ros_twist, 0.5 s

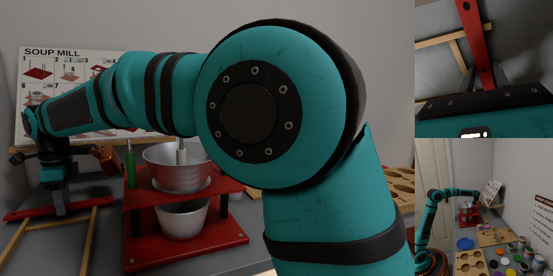R 642 539 25, 0 1 -100, 98 18 0, 40. Base. Camera 65 265 353, 95 -18 -26, -18 -98 1

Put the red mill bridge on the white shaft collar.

twist: {linear: {x: -0.001, y: 0.001, z: 0.001}, angular: {x: 0.00, y: 0.00, z: 0.00}}
gripper: {position: 0.000}
cmd_vel: {linear: {x: 0.000, y: 0.000}, angular: {z: 0.000}}
